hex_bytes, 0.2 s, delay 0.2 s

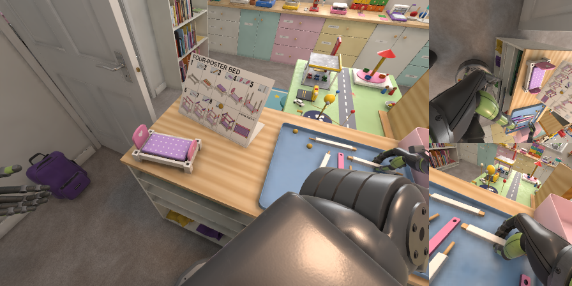R 655 598 393, -31 94 14, 43 0 91, 14, tips 15 32 124, 23 61 125, 7 61 125, -10 40 62, -21 40 56. L -431 372 201, 90 18 39, 22 -97 -6, 96, tips 15 12 123, 21 -106 124, 4 -106 125, -13 -107 122, -28 -104 102. Base. Head -37 49. Camera 620, 0 76 65, 100 0 0

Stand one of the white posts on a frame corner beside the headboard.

99979B79D800800800FFF7FF7E180C8068167FF7F780F8058008007F38018087EF800800800800800800000800800800800800800800800800800800800800800800800800800800800
